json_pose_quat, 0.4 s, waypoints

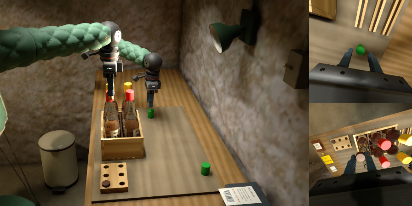R 654 -319 301, 0 -1 -100, 7 100 -1, 27. L 864 -20 97, -6 -1 -100, 4 100 -1, 47. Camera 582 -1369 756, 20 88 -43, 98 -21 3
{"right": {"position": [0.654, -0.319, 0.301], "rotation": [0.001, 0.035, 0.999, -0.003], "gripper": 0.027}, "left": {"position": [0.864, -0.020, 0.097], "rotation": [0.032, -0.022, -0.999, 0.003], "gripper": 0.047}}

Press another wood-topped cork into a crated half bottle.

{"right": {"position": [0.652, -0.309, 0.297], "rotation": [0.001, 0.035, 0.999, -0.001], "gripper": 0.001}, "left": {"position": [0.872, -0.018, 0.079], "rotation": [0.001, -0.035, -0.999, -0.001]}}
